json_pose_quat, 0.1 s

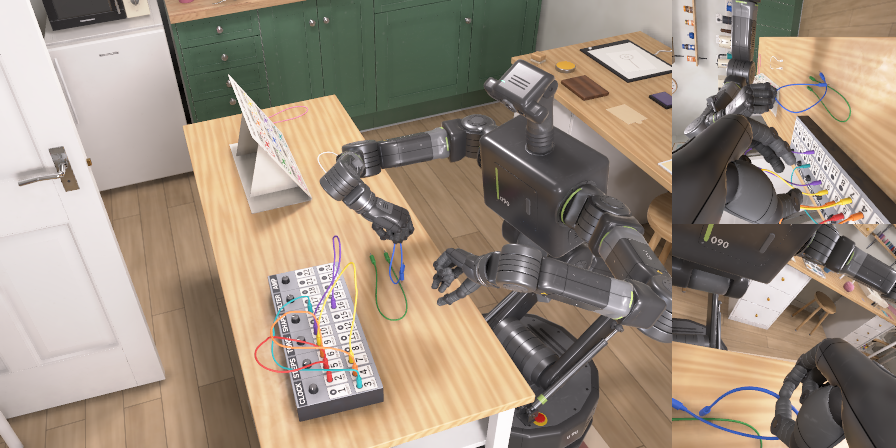R 450 -34 191, -9 4 -100, -76 65 9, 0, tips 18 39 107, 19 51 108, 7 45 63, -10 43 56, -22 42 51. L 513 225 272, 55 -32 -77, 50 86 0, 24, tips 15 -27 124, 24 -67 125, 6 -67 125, -9 -40 66, -21 -39 60. Base. Camera 1099 955 1213, -35 -70 -63, -87 49 -6
{"right": {"position": [0.450, -0.034, 0.191], "rotation": [0.032, 0.419, -0.907, -0.036], "gripper": 0.000, "thumb": [0.018, 0.039, 0.107], "index": [0.019, 0.051, 0.108], "middle": [0.007, 0.045, 0.063], "ring": [-0.010, 0.043, 0.056], "little": [-0.022, 0.042, 0.051]}, "left": {"position": [0.513, 0.225, 0.272], "rotation": [0.330, 0.244, 0.908, -0.089], "gripper": 0.024, "thumb": [0.015, -0.027, 0.124], "index": [0.024, -0.067, 0.125], "middle": [0.006, -0.067, 0.125], "ring": [-0.009, -0.040, 0.066], "little": [-0.021, -0.039, 0.060]}, "base": [0.000, 0.000, 0.000]}

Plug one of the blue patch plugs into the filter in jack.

{"right": {"position": [0.452, -0.042, 0.224], "rotation": [0.033, 0.415, -0.908, -0.045], "thumb": [0.021, 0.061, 0.092], "index": [0.024, 0.032, 0.092], "ring": [-0.011, 0.042, 0.056], "little": [-0.021, 0.042, 0.051]}, "left": {"rotation": [0.330, 0.244, 0.908, -0.090], "thumb": [0.015, -0.026, 0.124], "index": [0.024, -0.066, 0.125], "middle": [0.006, -0.066, 0.125]}}
